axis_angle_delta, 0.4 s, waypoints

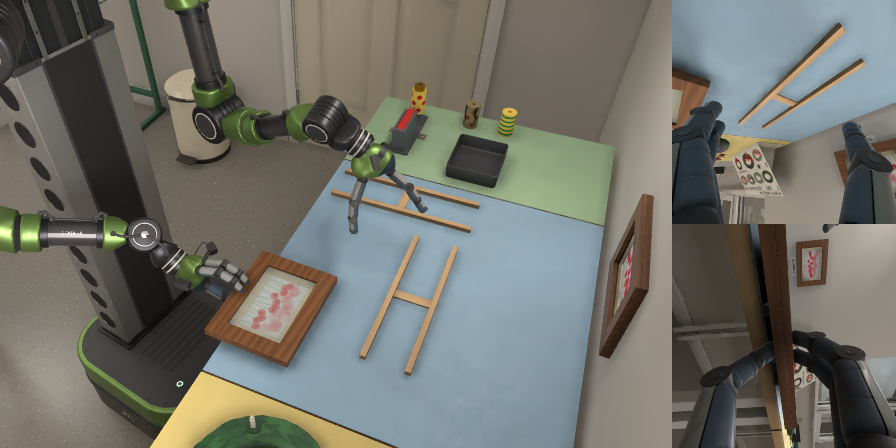R 401 -78 779, 98 17 0, 0 1 100, 12, tips 0 -15 144, 12 14 145, -12 14 146. L 600 174 888, 52 -30 -80, 68 71 17, 126, tips 0 75 145, 12 -74 146, -12 -74 147. Base. Camera 994 -627 1722, -39 60 -69, 84 54 0

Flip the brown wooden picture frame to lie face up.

right position: 0.0 0.0 -0.3; rotation: 0.68 0.56 0.48 0.4; gripper: 0.0; thumb: 0.0 0.6 -0.2; index: 0.0 -0.6 -0.2; middle: 0.0 -0.6 -0.2
left position: 0.0 0.0 0.0; thumb: 0.0 0.0 0.0; index: 0.0 0.0 0.0; middle: 0.0 0.0 0.0
base: 0.0 0.0 0.0
